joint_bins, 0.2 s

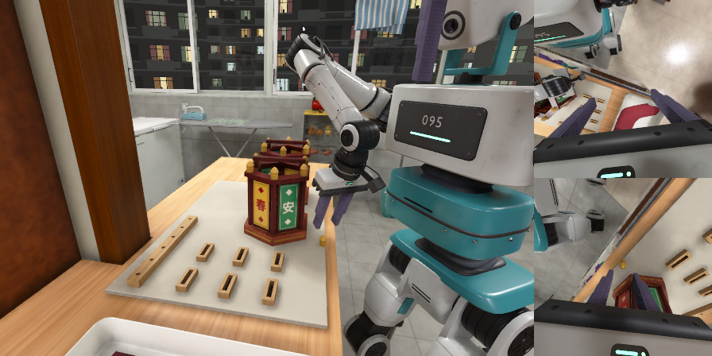R joints 122 10 -121 123 -71 74 6, 302 -118 92, 2 -34 -94, 100 4 0, 45. L joints 160 36 -116 90 -35 110 -129, 330 201 455, 0 0 -100, 0 100 0, 128. Torso joints 366. Base. Camera 645 440 442, -28 -90 -34, -95 30 1

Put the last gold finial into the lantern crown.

121 125 122 127 120 124 132 89 128 128 128 128 128 128 128 255 128 128 128 128
